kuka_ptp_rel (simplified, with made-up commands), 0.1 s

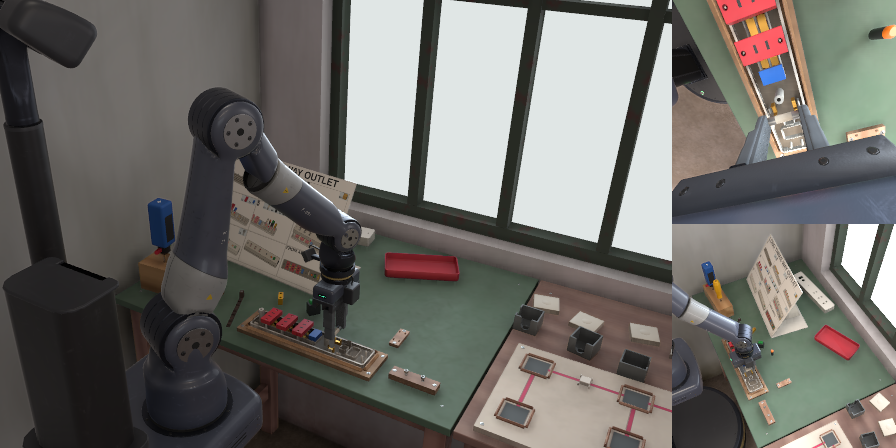R joints 26 21 112 0 47 -115, 354 -145 65, 0 0 -100, 100 -1 0, 37. Torso joints 484. Base. Camera -666 -685 882, 79 42 -45, 48 -87 3

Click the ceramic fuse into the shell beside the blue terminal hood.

PTP_REL {A1 -0.02, A2 0.62, A3 0.20, A4 -0.01, A5 -0.82, A6 0.28}
GRIP(27.5)
